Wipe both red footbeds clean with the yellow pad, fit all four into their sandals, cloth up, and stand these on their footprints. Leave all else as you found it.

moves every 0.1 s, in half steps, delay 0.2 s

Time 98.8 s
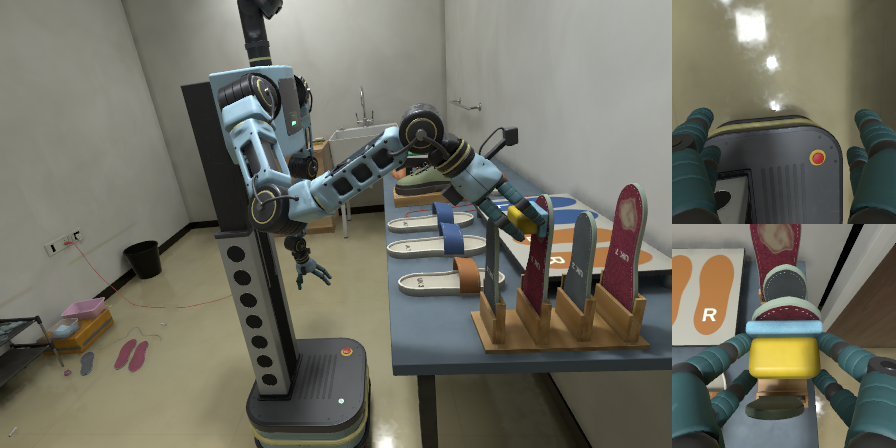C521 R567564388567574492488500401050t518467630i519534631m481533631r481468631e465555416 L451696588519596522597486481112t519566631i519434631m481434631r481566631e460571590

R502482502i499468490m499467489r499532489
R504452502i499468490m499467489r499532489
R502444502i499468490m499467489r499532489
R502474502i499468490m499467489r499532489
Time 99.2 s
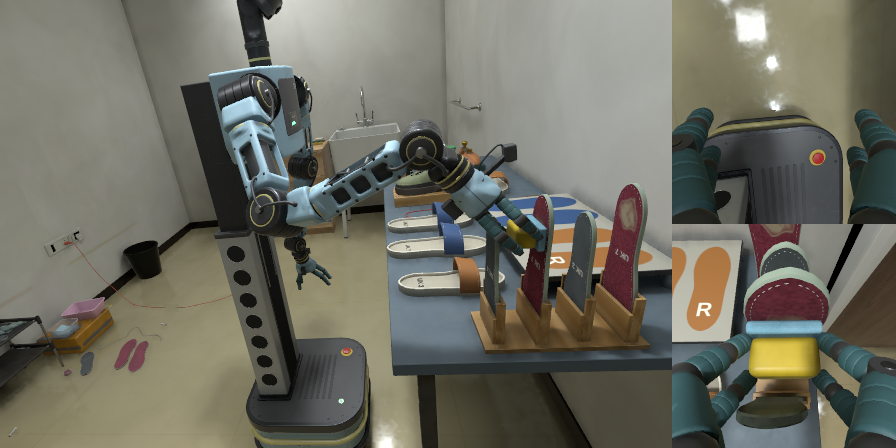C521 R567567388567574492488500401050t518467630i519534631m481533631r481468631e465555416 L451696588519596522597486481112t519566631i519434631m481434631r481566631e460571590

R502514502i499468490m499467489r499532489
R502544502i499468490m499467489r499532489
R502554502i499468490m499467489r499532489
R502522500i499468490m499467489r499532489
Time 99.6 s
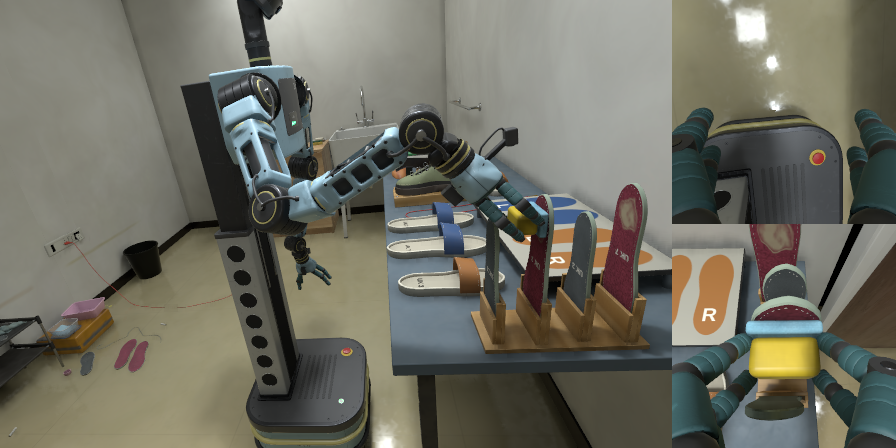C521 R567564388567574492488500401050t518467630i519534631m481533631r481468631e465555416 L451696588519596522597486481112t519566631i519434631m481434631r481566631e460571590

R504482501i499468490m499467489r499532489
R504452501i499468490m499467489r499532489
R504444501i499468490m499467489r499532489
R502474502i498468490m499467489r499532489
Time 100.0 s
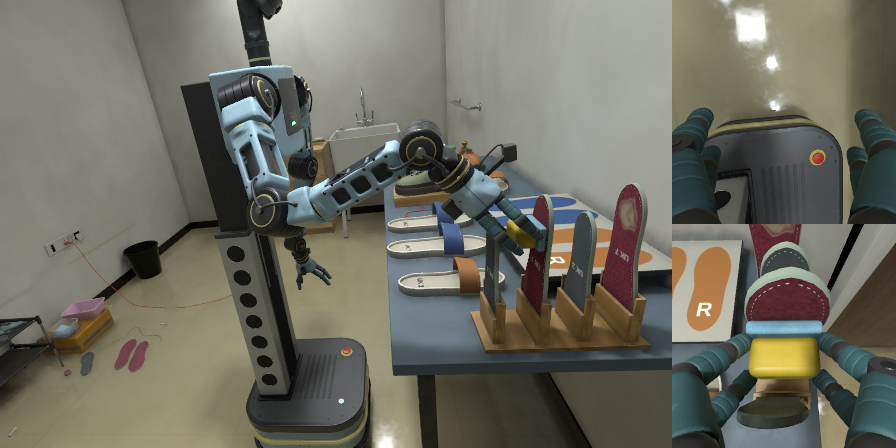C521 R567567388567574492489500401050t518467630i519534631m481533631r481468631e465555416 L451696588519596522597486481112t519566631i519434631m481434631r481566631e460571590

R502514502i498468490m498467489r499532488
R504544502i498468490m498467489r498532488
R502552502i498468490m498467489r498532489
R502522502i498468490m498467489r498532489
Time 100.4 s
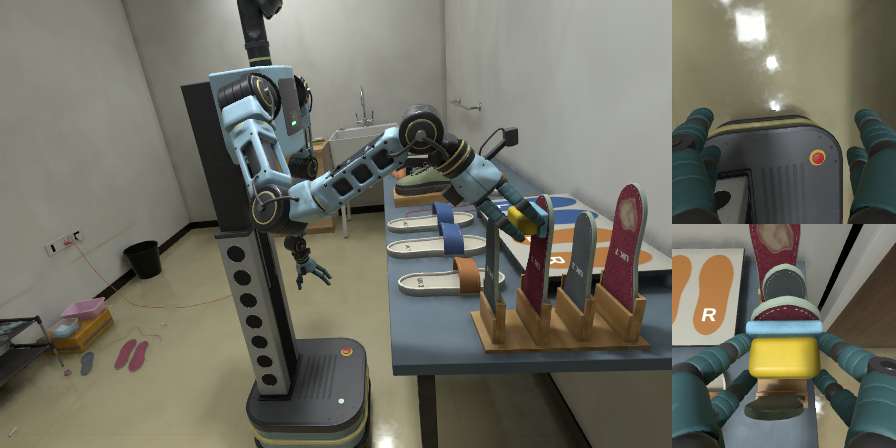C521 R567564388567574492488500401050t518467630i519534631m481533631r481468631e465555416 L451696588519596522597486481112t519566631i519434631m481434631r481566631e460571590

R504484501i498468490m498467489r498532489
R504454501i498468490m498467489r498532489
R504444501i498468490m498467489r498532489
R504472502i498468490m498467489r498532489
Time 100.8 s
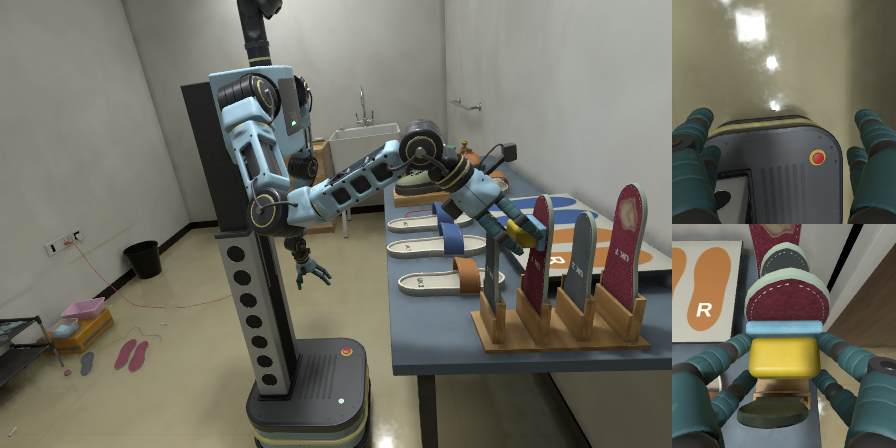C521 R567567388567574492488500401050t518467630i519534631m481533631r481468631e465555417 L451696588519596522597486481112t519566631i519434631m481434631r481566631e460571590

R502514502i498468490m498467489r498532489
R502544502i498468490m498467489r498532489
R504554502i498468490m498467489r498532489
R504522501i498468490m498467489r498532489
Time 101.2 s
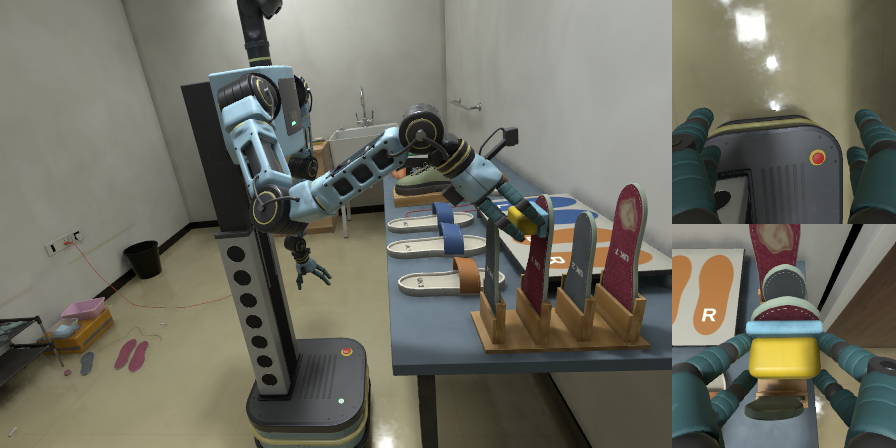C521 R567564388567574492488500401050t518467630i519534631m481533631r481468631e465555417 L451696588519596522597486481112t519566631i519434631m481434631r481566631e460571590

R504482501i498468490m498467489r498532489
R504454501i498468490m498467489r498532489
R504440502i498468490m498467489r498532489
R504452502i498468490m498467489r498532489
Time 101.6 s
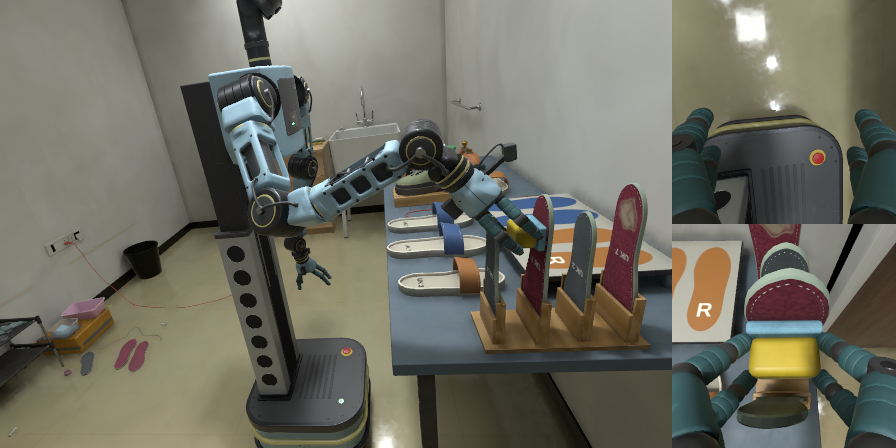C521 R567567388567574492488500401050t518467630i519534631m481533631r481468631e465555417 L451696588519596522597486481112t519566631i519434631m481434631r481566631e460571590

Ri498468490m498467489r498532489
Ri498468490m498467489r498532489
Ri498468490m498467489r498532489
Ri498468490m498467489r498532489
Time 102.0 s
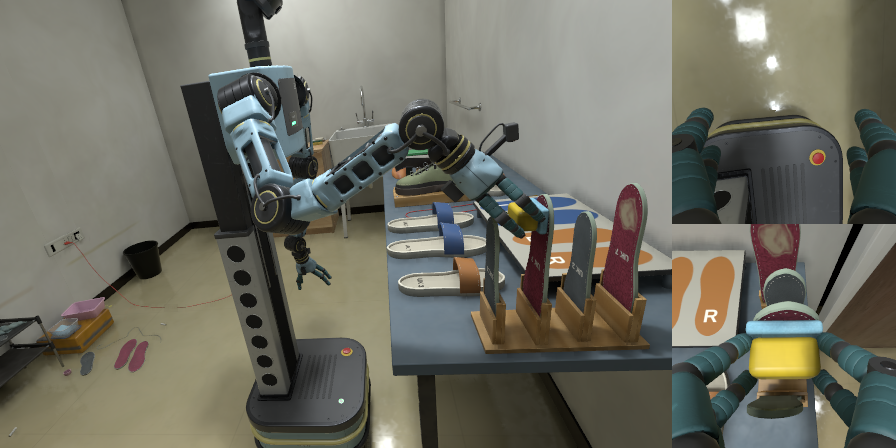C521 R567560388567574492488500401050t518467630i519534631m481533631r481468631e467554416 L451696588519596522597486481112t519566631i519434631m481434631r481566631e460571590

Ri498468490m498467489r498532489
Ri498468490m498467489r498532489
Ri498468490m498467489r498532489
Ri498468490m498467489r498532489
R500494502i498468490m498467489r498532489
R492484503i498468490m498467489r498532489
R483466504i498468490m498467489r498532489
R481434504i498468490m498467489r498532489
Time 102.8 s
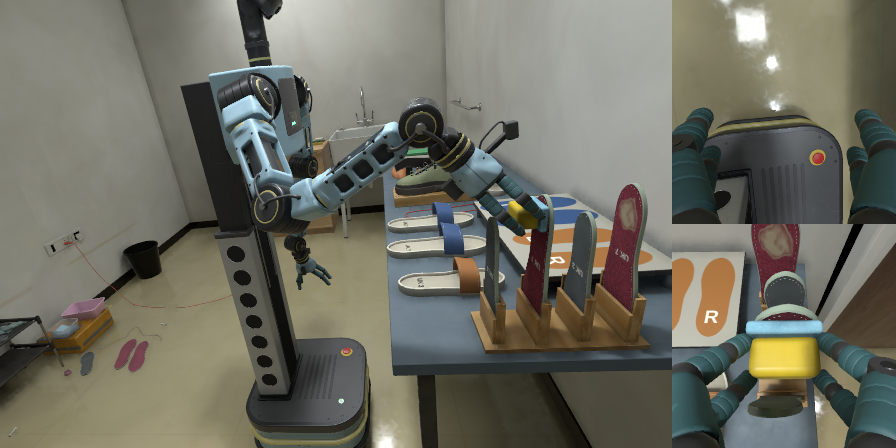C521 R567559388567574492488500401050t518467630i519534631m481533631r481468631e467554415 L451696588519596522597486481112t519566631i519434631m481434631r481566631e460571590

R481410504i498468490m498467489r498532489
R475402505i498468490m498467489r498532489
R485414506i498468490m498467489r498532489
R532444500i498468491m498467489r498532489
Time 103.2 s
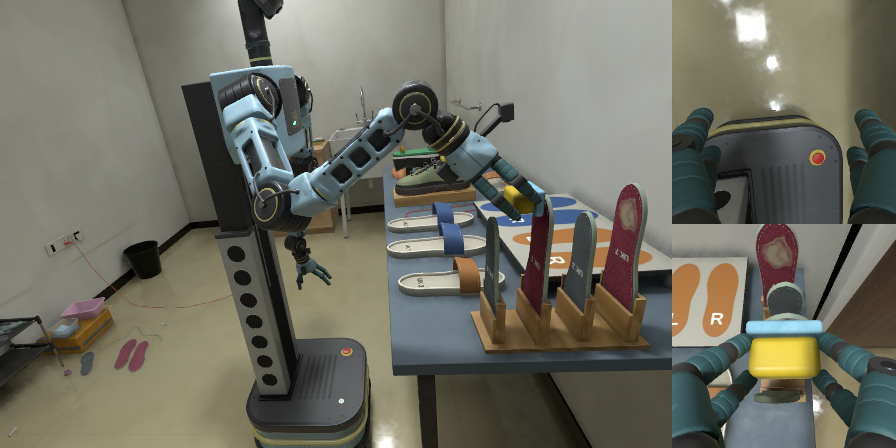C521 R565549389567574492489500401050t518467630i519534631m481534631r481468631e468550412 L451696588519596522597486481112t519566631i519434631m481434631r481566631e460571590

R588472493502500500500i498468491m498467489r498532489
R631490486i498468491m498467489r498532489
R647498484i498468490m498467489r498532489
R643508486i498467490m498467489r498532489
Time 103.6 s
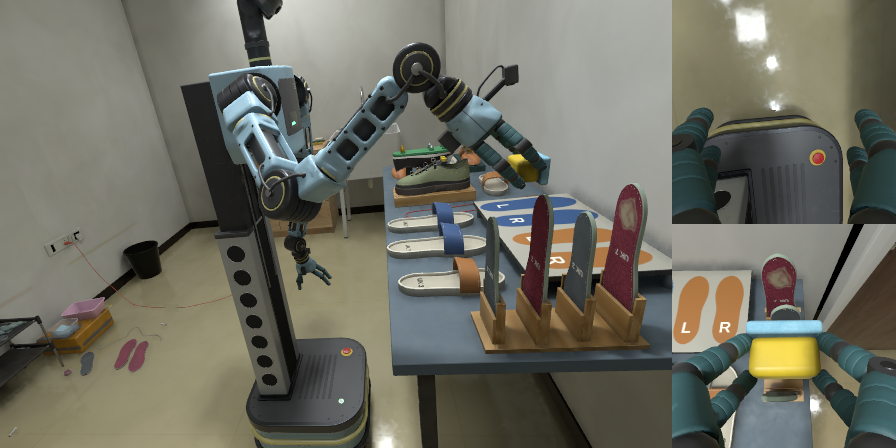C521 R572540388566575493489500401050t518468630i519534631m481534631r481468631e479543411 L451696588519596522597486481112t519566631i519434631m481434631r481566631e460571590

R622522489i498467490m498467489r498532489
R585552495i498468490m498467489r498532489
R551576498i498468491m498467489r498532489
R528586500i498468491m498467489r498532489
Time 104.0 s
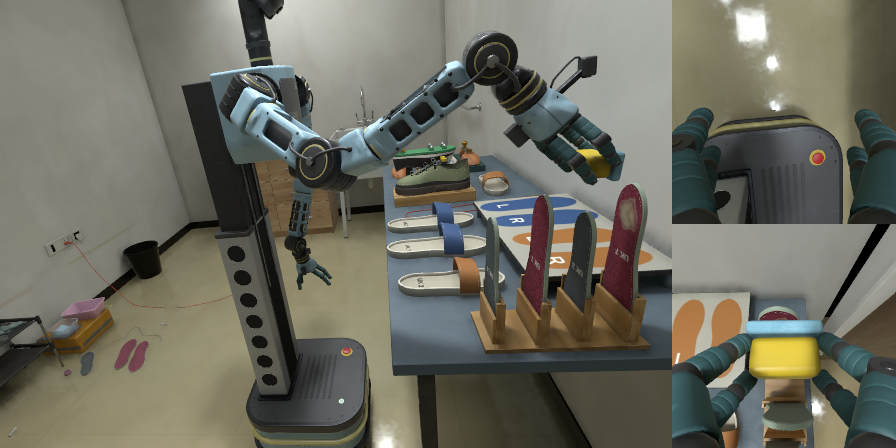C521 R595543385566575494489501401050t518468630i519534631m481534631r481468631e495532416 L451696588518596522597486481112t519566631i519434631m481434631r481566631e460571590

R518580498i498467491m498467489r498532489
R514562500i498467491m498467489r498532489
R510542501i498467490m498467489r498532489
R504522502i498467490m498467489r498532489
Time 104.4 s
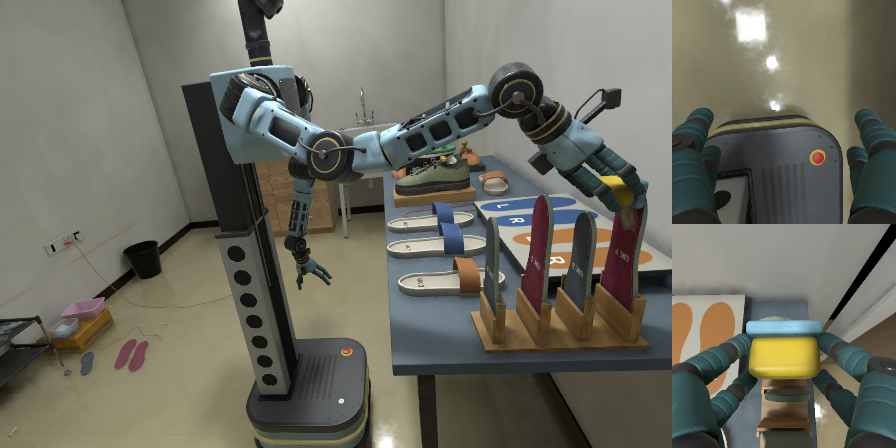C521 R601557385566575493489501401050t518468630i519534631m481534631r481468631e497534419 L451696588519596522597486481112t519566631i519434631m481434631r481566631e460571590

Ri498467490m498467489r498532489
Ri498467490m498467489r498532489
Ri498467490m498467489r498532489
Ri498467490m498467489r498532489
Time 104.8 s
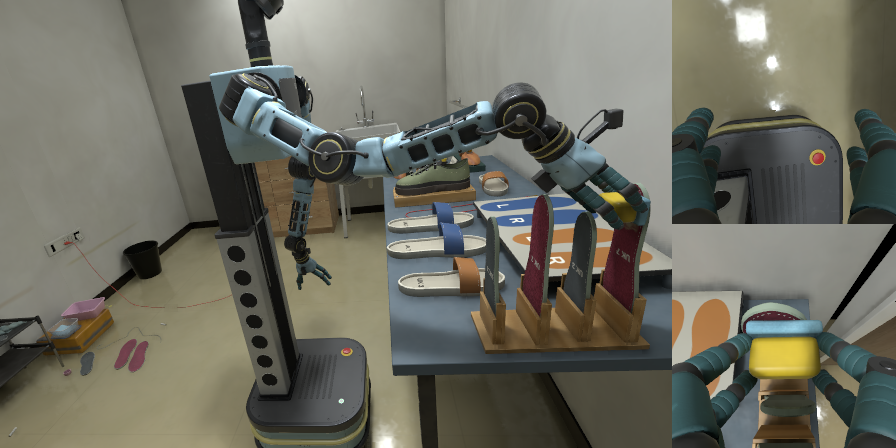C521 R602560385567574493489500401050t518467630i519534631m481534631r481468631e497534420 L451696588519596522597486481112t519566631i519434631m481434631r481566631e460571590

Ri498467490m498467489r498532489
R500498502i498467490m498467489r498532489
Ri498467490m498467489r498532489
R500512502i498467490m498467489r498532489
R500532502i498467490m498467489r498532489
R500550502i498467490m498467489r498532489
R500556502i498467490m498467489r498532489
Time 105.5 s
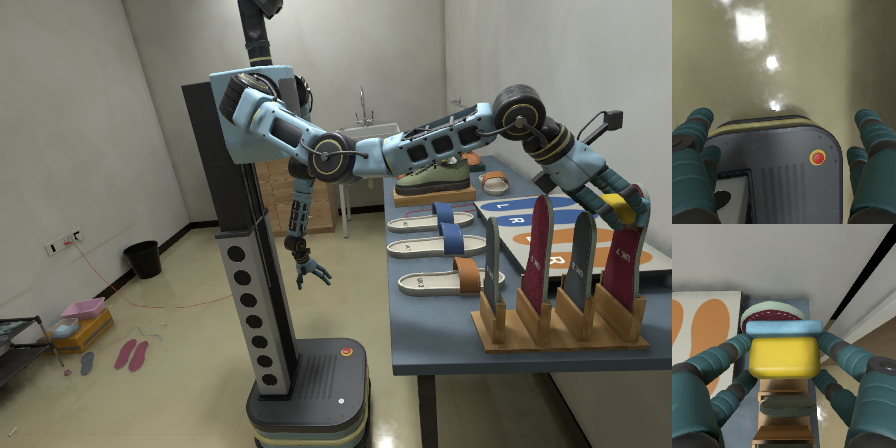C521 R602562385567574493489500401050t518467630i519534631m481534631r481468631e497535420 L451696588519596522597486481112t519566631i519434631m481434631r481566631e460571590

R502530500i498467490m498467489r498532489
R502492502i498467490m498467489r498532489
R502456502i498467490m498467489r498532489
R502438502i498467490m498467489r498532489
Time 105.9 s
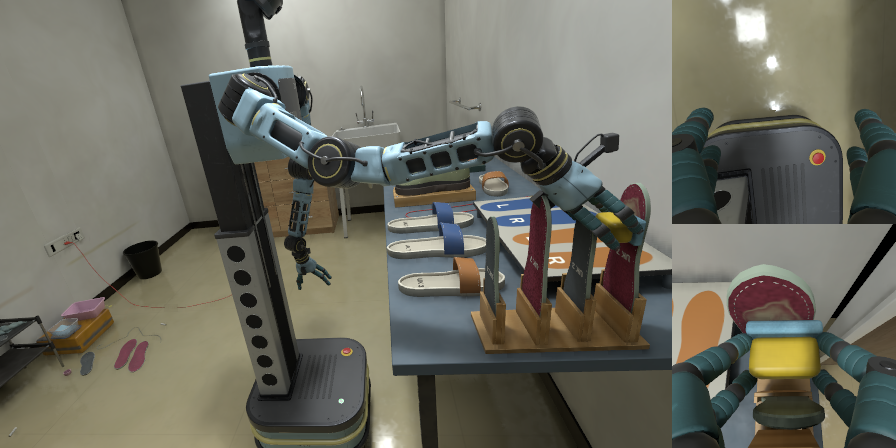C521 R602568385567574493488500401050t518468630i519534631m481533631r481468631e497536421 L451696588519596522597486481112t519566631i519434631m481434631r481566631e460571590

R502460502i498467490m498467489r498532489
R500500502i498467490m498467489r498532489
R500536500i498467490m498467489r498532489
R500556500i498467490m498467489r498532489
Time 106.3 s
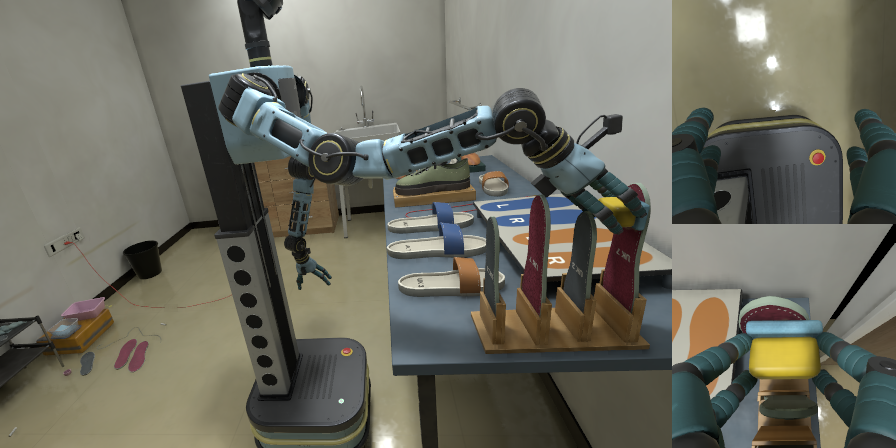C521 R602563385567574493488500401050t518468630i519534631m481534631r481468631e497535420 L451696588519596522597486481112t519566631i519434631m481434631r481566631e460571590

R502532500i498467490m498467489r498532489
R502494502t501520496i498467490m498467489r498532489
R502458502i498467490m498467489r498532489
R502440502i498467490m498467489r498532489
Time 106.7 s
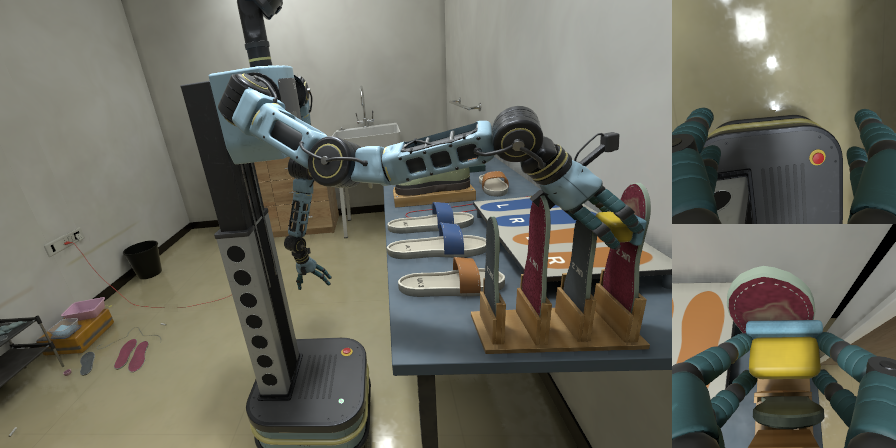C521 R602568385567574493488500401050t518468630i519534631m481533631r481468631e497536421 L451696588519596522597486481112t519566631i519434631m481434631r481566631e460571590

R502460502i498467490m498467489r498532489
R502500502i498467490m498467489r498532489
R502536502i498467490m498467489r498532489
R502556502i498467490m498467489r498532489
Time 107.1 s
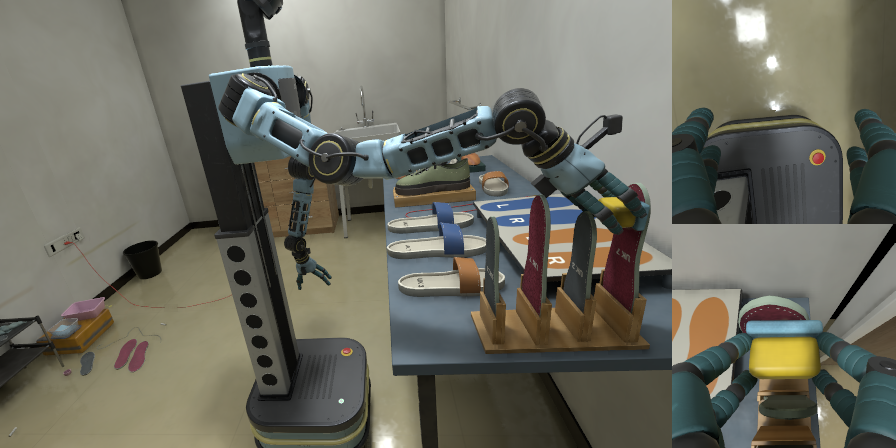C521 R602562385567574493488500401050t519468630i519534631m481533631r481468631e497535421 L451696588519596522597486481112t519566631i519434631m481434631r481566631e460571590

R502534500i498467490m498467489r498532489
R502494500i498467490m498467489r498532489
R502458502i498467490m498467489r498532489
R502440502i498467490m498467489r498532489
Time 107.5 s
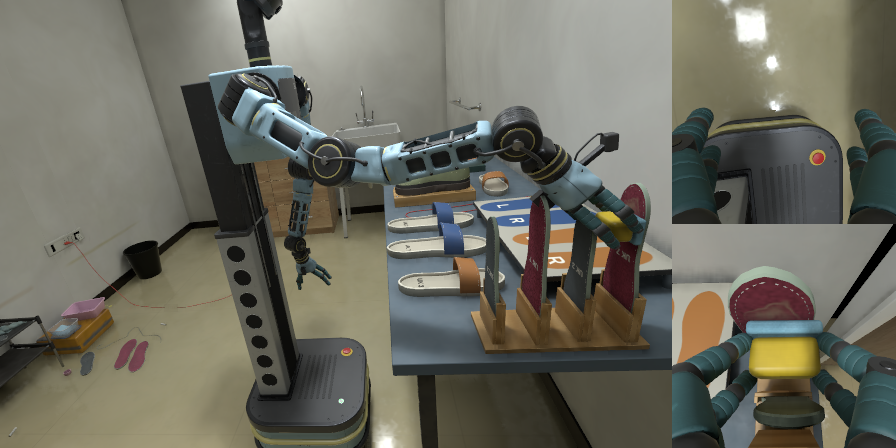C521 R602568385567574493489501401050t519468630i519534631m481533631r481468631e497536421 L451696588519596522597486481112t519566631i519434631m481434631r481566631e460571590

R502460502i498467490m498467489r498532489
R502500502i498467490m498467489r498532489
R502536502i498467490m498467489r498532489
R502556502i498467490m498467489r498532489
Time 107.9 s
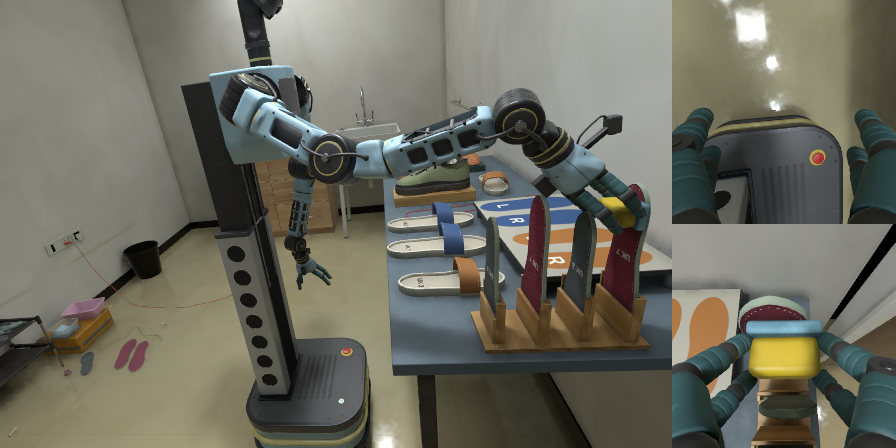C521 R602562385567574493489500401050t519468630i519534631m481533631r481468631e497535421 L451696588519596522597486481112t519566631i519434631m481434631r481566631e460571590

R502534502i498467490m498467489r498532489
R502494502i498467490m498467489r498532489
R502458502i498467490m498467489r498532489
R502440502i498467490m498467489r498532489
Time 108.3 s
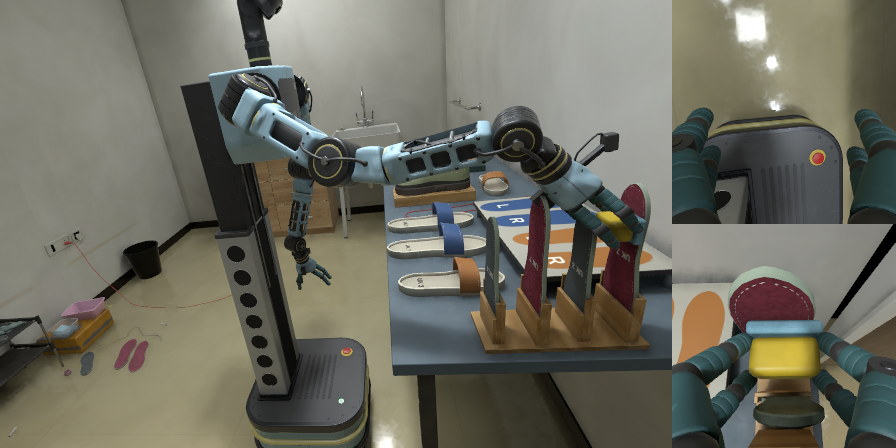C521 R602568385567574493489500401050t519468630i519534631m481533631r481468631e497536421 L451696588519596522597486481112t519566631i519434631m481434631r481566631e460571590

R502462502i498467490m498467489r498532489
R502500502i498467490m498467489r498532489
R502536502i498467490m498467489r498532489
R502556502i498467490m498467489r498532489
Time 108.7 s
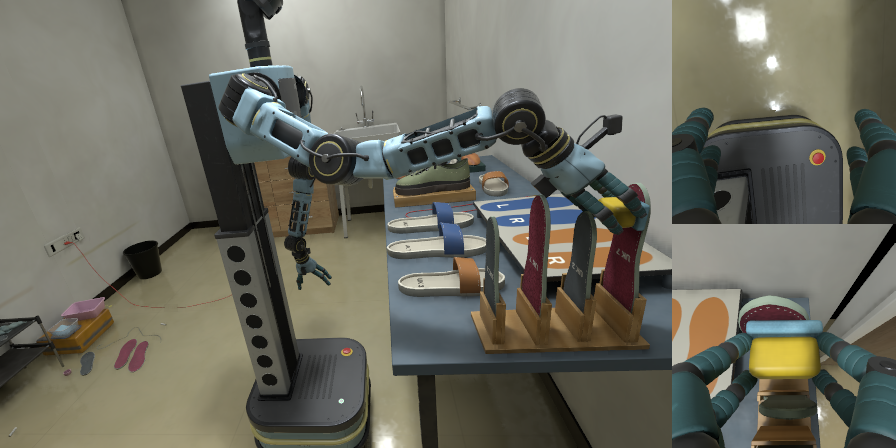C521 R602562385567574493488500401050t519468630i519534631m481534631r481468631e497535421 L451696588519596522597486481112t519566631i519434631m481434631r481566631e460571590

R502534502i498467490m498467489r498532489
R502494502i498467490m498467489r498532489
R502458502i498467490m498467489r498532489
R502438500i498467490m498467489r498532489
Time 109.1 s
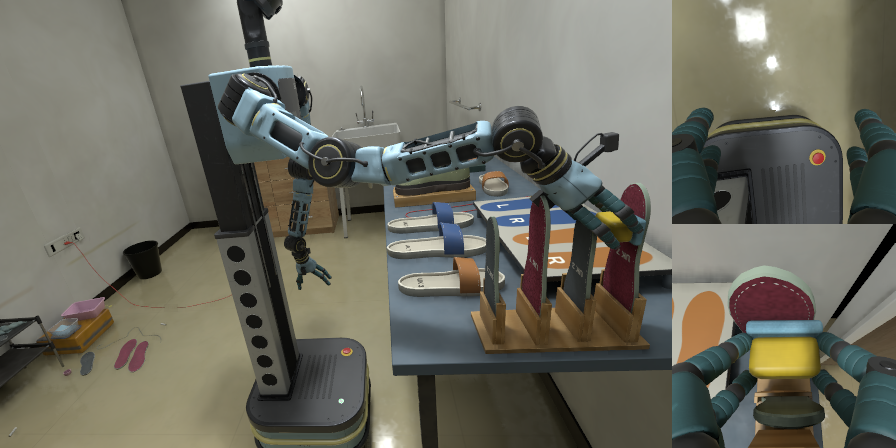C521 R602568385567574493489500401050t519468630i519534631m481533631r481468631e497536422 L451696588519596522597486481112t519566631i519434631m481434631r481566631e460571590

R502446502i498467490m498467489r498532489
R502464502i498467490m498467489r498532489
Ri498467490m498467489r498532489
Ri498467490m498467489r498532489
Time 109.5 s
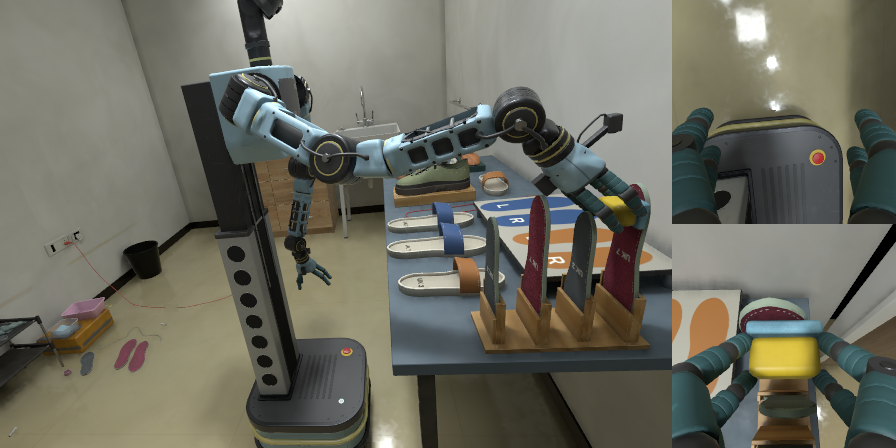C521 R602560385567574493489500401050t519468630i519534631m481534631r481468631e498534421 L451696588519596522597486481112t519566631i519434631m481434631r481566631e460571590

Ri498467490m498467489r498532489
Ri498467490m498467489r498532489
Ri498467490m498467489r498532489
Ri498467490m498467489r498532489
Ri498467490m498467489r498532489
Ri498467490m498467489r498532489
Ri498467490m498467489r498532489
Ri498467490m498467489r498532489
Ri498467490m498467489r498532489
R494486503i498467490m498467489r498532489
R485474504i498467490m498467489r498532489
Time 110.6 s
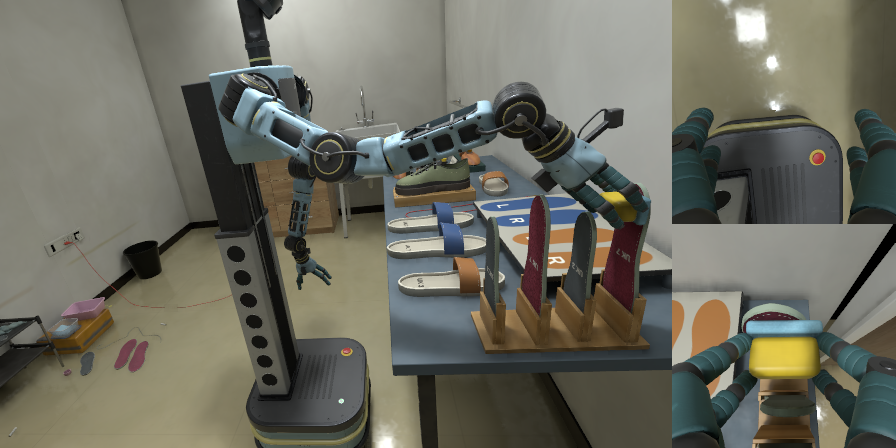C521 R602560385567574493489500401050t519468630i519534631m481534631r481468631e498534421 L451696588519596522597486481112t519566631i519434631m481434631r481566631e460571590

R481442504i498467490m498467489r498532489
R479414503498500500500i498467490m498467489r498532489
R477396505490490499500i498467490m498467489r498532489
R471398508482478498500i498467490m498467489r498532489
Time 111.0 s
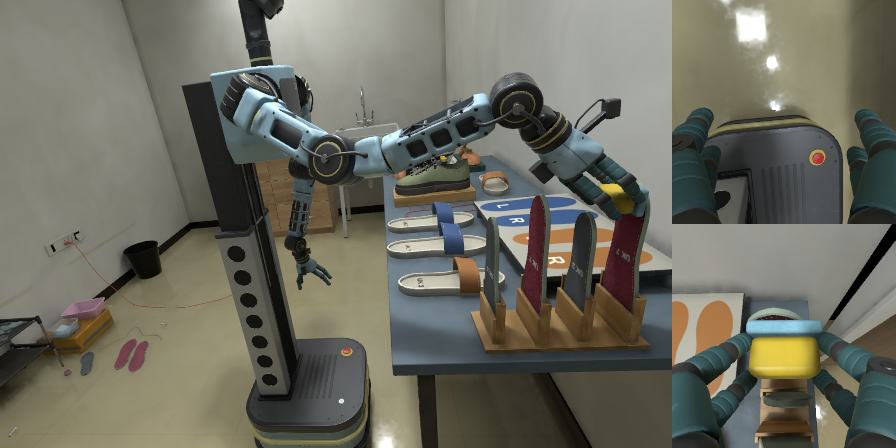C521 R600550385567574492489500401050t519468630i519534631m481533631r481468631e497534419 L451696588518596522597486481112t519566631i519434631m481434631r481566631e460571590

R456414511466458496500i498467490m498467489r498532489
R442432511453440492500i498467490m498467489r498532489
R428448513441428490500i498467490m498467489r498532489
R421456516435420490500i498467490m498467489r498532489
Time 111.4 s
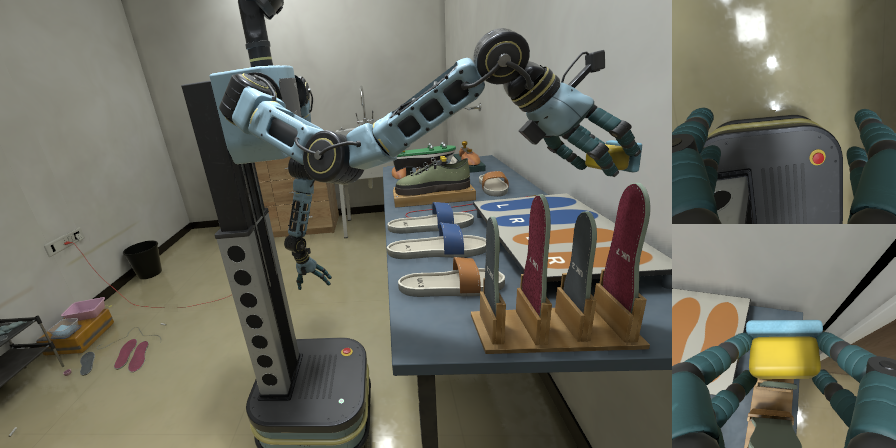C521 R594537386570571494508483402050t519468630i519534631m481533631r481468631e493534415 L451696588518596522597486481112t519566631i519434631m481434631r481566631e460571590

R419458518433418491500i498467490m498467489r498532489
R419460518433416491500i498467490m498467489r498532489
R419460518433416491500i498467490m498467489r498532489
R419462518433416489500i498467490m498467489r498532489
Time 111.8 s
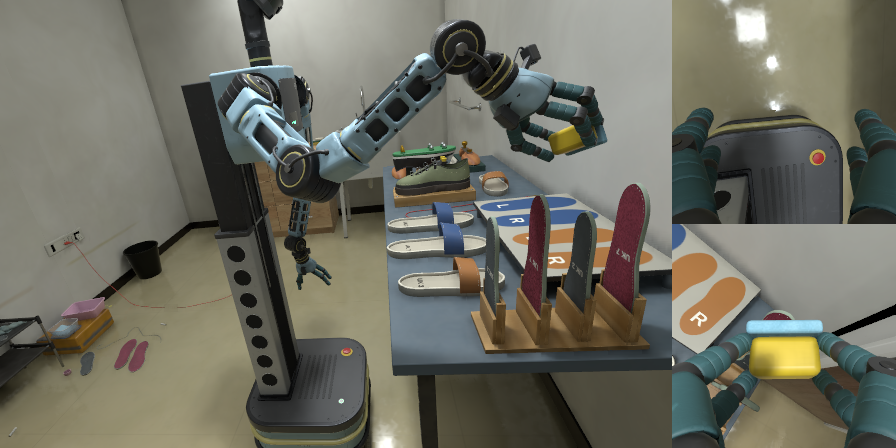C521 R581530388575566501546448428050t519468631i519534631m481533631r481468631e480537407 L451696588519596522597486481112t519566631i519434631m481434631r481566631e460571590

R419472520433418491500i498467490m498467489r498532489
R417486522433420491500i498467490m498467489r498532489
R415504521431422491500i498467490m498467489r498532489
R412522523431426491500i498467490m498467489r498532489
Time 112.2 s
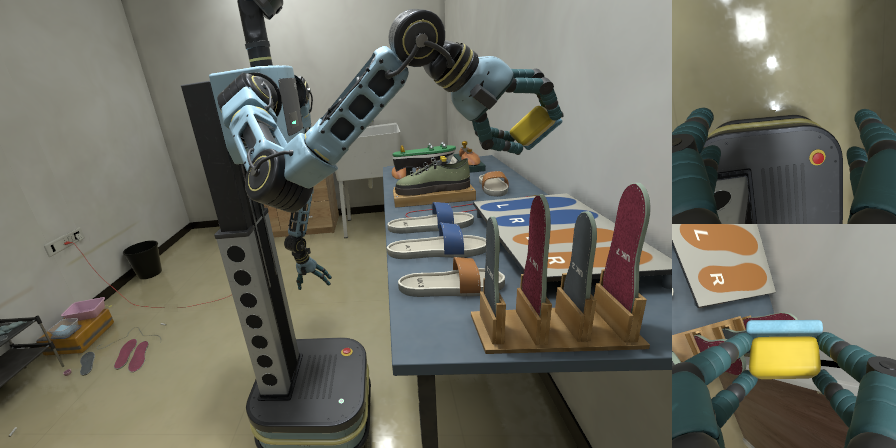C521 R567525391576564511565426481050t519468631i519534631m481533631r481468631e467536402 L451696588519596522597486481112t519566631i519434631m481434631r481566631e460571590

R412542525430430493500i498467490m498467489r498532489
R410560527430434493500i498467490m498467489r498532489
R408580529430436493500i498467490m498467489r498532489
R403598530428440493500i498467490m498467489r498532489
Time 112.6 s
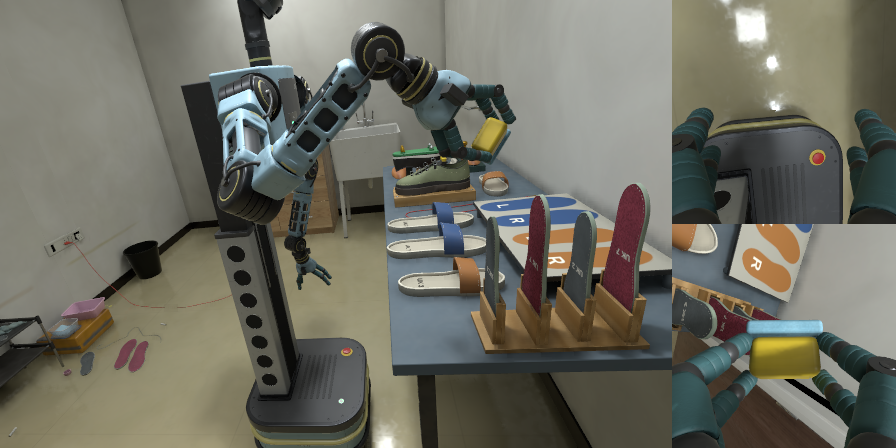C521 R553531395574566516557427538050t519468631i519534631m481533631r481468631e454542402 L451696588519596522597486481112t519566631i519434631m481434631r481566631e460571590

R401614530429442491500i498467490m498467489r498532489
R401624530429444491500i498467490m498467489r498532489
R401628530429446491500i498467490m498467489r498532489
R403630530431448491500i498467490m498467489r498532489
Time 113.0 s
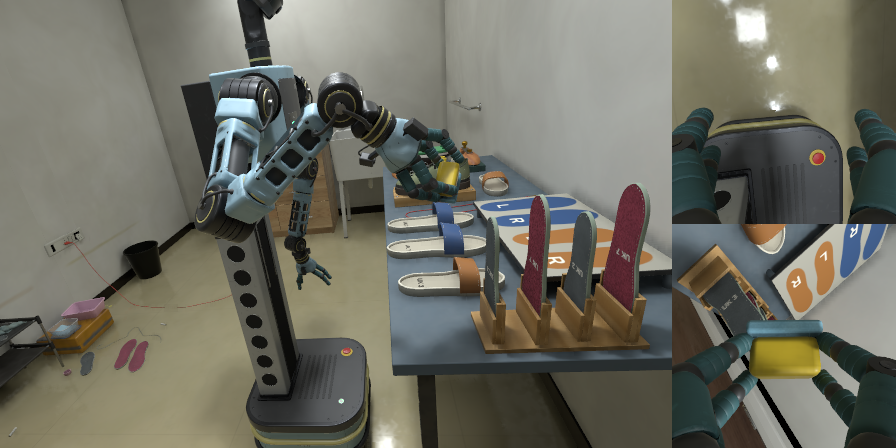C521 R537549400573567513532449580050t519468631i519534631m481533631r481468631e436553414 L451696588519596522597486481112t519566631i519434631m481434631r481566631e460571590

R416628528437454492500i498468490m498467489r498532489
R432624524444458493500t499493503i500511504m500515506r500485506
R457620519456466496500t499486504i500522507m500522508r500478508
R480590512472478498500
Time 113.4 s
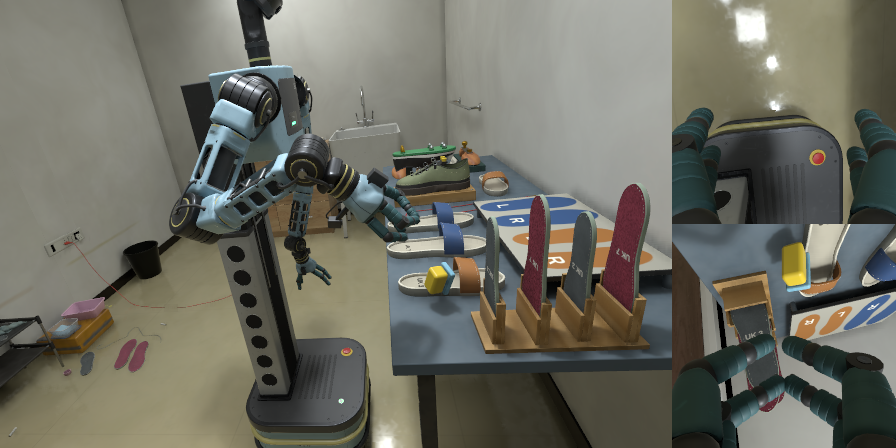C521 R522571405574567508504483598006t519484628i519507624m481508624r481492624e416557431 L451696588519596522597486481112t519566631i519434631m481434631r481566631e460571590

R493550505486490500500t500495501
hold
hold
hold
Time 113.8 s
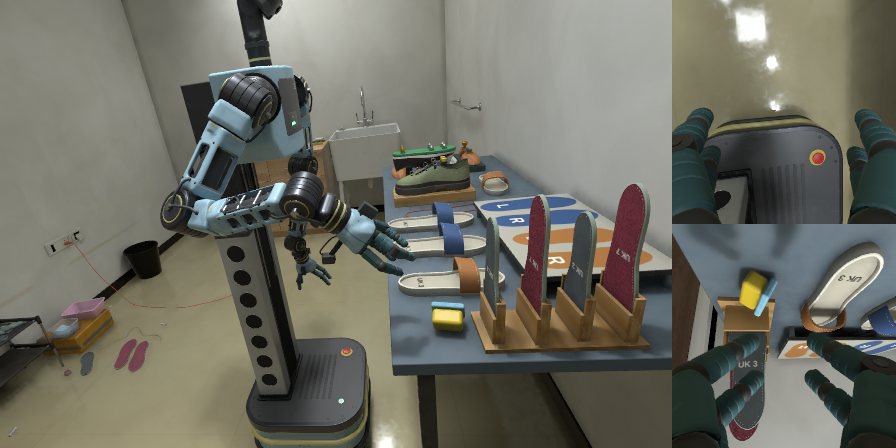C521 R520582406574567507495496600039t519472631i519527631m481527631r481473631e412556436 L451696588519596522597486481112t519566631i519434631m481434631r481566631e460571590

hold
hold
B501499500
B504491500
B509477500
